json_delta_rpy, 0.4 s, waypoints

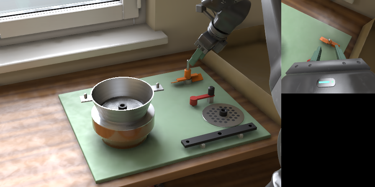R 609 -398 901, 50 5 -87, 11 -99 0, 46. Camera -139 662 1571, 58 -62 -53, -73 -68 -1

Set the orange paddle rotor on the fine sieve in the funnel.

{"arm": {"position": {"x": -0.3, "y": -5.4, "z": -4.9}, "rotation": {"roll": -0.1, "pitch": -0.4, "yaw": -0.3}}}
